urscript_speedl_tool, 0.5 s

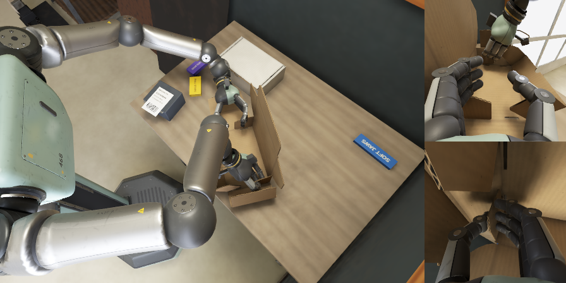R 49 908 243, 48 85 -21, -16 32 93, 2, tips 0 -12 145, 23 8 146, 0 7 146, -23 6 145. L -17 861 447, 20 7 -98, -98 2 -20, 41, tips 0 30 144, 23 -28 147, 0 -29 147, -23 -28 147. Base. Camera 967, -10 91 40, 99 11 0

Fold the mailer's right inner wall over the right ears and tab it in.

speedl(in_tool([0.000, 0.000, 0.000, 0.00, 0.00, 0.00]), a=5) # right
rq_move(198) # right
set_thumb([0.000, -0.028, 0.000]) # right
set_index([0.000, 0.029, 0.000]) # right
set_middle([0.000, 0.029, 0.002]) # right
set_ring([0.000, 0.030, 0.002]) # right
speedl(in_tool([0.000, 0.000, 0.000, 0.00, 0.00, 0.00]), a=5) # left
rq_move(172) # left
set_thumb([0.000, 0.000, 0.000]) # left
set_index([0.000, 0.000, 0.000]) # left
set_middle([0.000, 0.000, 0.000]) # left
set_ring([0.000, -0.003, -0.001]) # left
set_base([0.000, 0.000, 0.000])
